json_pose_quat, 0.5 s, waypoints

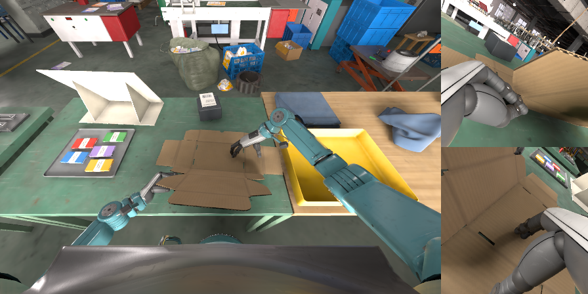R 487 -115 818, -12 0 -99, 4 100 0, 96, tips 15 -12 123, 21 106 124, 5 108 125. L 343 147 852, 8 -97 -23, -100 -7 -4, 0, tips 14 -50 121, 21 -45 123, 8 -52 125. Base. Head 0 54. Camera 131 1 1378, 58 0 -81, 0 -100 0
{"right": {"position": [0.487, -0.115, 0.818], "rotation": [0.058, -0.019, -0.998, 0.001], "gripper": 0.096, "thumb": [0.015, -0.012, 0.123], "index": [0.021, 0.106, 0.124], "middle": [0.005, 0.108, 0.125]}, "left": {"position": [0.343, 0.147, 0.852], "rotation": [0.409, 0.565, -0.545, 0.465], "gripper": 0.000, "thumb": [0.014, -0.050, 0.121], "index": [0.021, -0.045, 0.123], "middle": [0.008, -0.052, 0.125]}, "base": [0.000, 0.000, 0.000], "head": [0.001, 0.950]}

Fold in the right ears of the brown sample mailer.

{"right": {"position": [0.476, -0.109, 0.848], "rotation": [0.041, -0.014, -0.999, 0.024], "middle": [0.006, 0.092, 0.127]}, "left": {"position": [0.373, 0.223, 0.874], "rotation": [0.379, 0.599, -0.596, 0.376], "thumb": [0.020, -0.078, 0.104], "index": [0.018, -0.026, 0.112], "middle": [0.005, -0.039, 0.118]}, "head": [-0.001, 0.949]}
